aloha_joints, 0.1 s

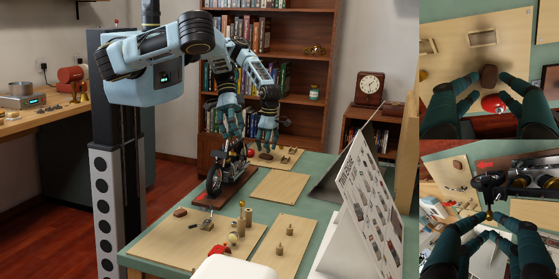R joints 111 6 -113 115 89 -94 19, 370 -67 1003, 33 -42 -85, 14 91 -40, 7, tips 19 -11 130, 19 13 130, -19 5 130, -19 -5 130. L joints 89 73 -119 115 -103 63 -53, 378 308 855, 0 0 -100, -14 -99 0, 32, tips 19 24 131, 19 -24 131, -19 -25 131, -19 25 131. Torso joints 739. Base. Camera 803 -1242 1370, -38 88 -29, 91 40 2
[1.560, 1.277, -2.080, 2.012, -1.801, 1.104, -0.927, 0.29, 0.019, 0.024, 0.131, 0.019, -0.024, 0.131, -0.019, -0.025, 0.131, -0.019, 0.025, 0.131, 1.944, 0.099, -1.964, 2.009, 1.552, -1.632, 0.327, 0.06, 0.019, -0.011, 0.130, 0.019, 0.013, 0.130, -0.019, 0.005, 0.130, -0.019, -0.005, 0.130, 0.739, 0.000, 0.000, 0.000]

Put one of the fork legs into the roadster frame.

[1.561, 1.278, -2.080, 2.013, -1.801, 1.106, -0.928, 0.29, 0.019, 0.024, 0.131, 0.019, -0.024, 0.132, -0.019, -0.025, 0.131, -0.019, 0.025, 0.131, 1.919, 0.109, -2.019, 2.030, 1.503, -1.592, 0.350, 0.00, 0.019, 0.007, 0.121, 0.019, -0.016, 0.113, -0.019, -0.023, 0.111, -0.019, 0.023, 0.111, 0.738, 0.000, 0.000, 0.000]
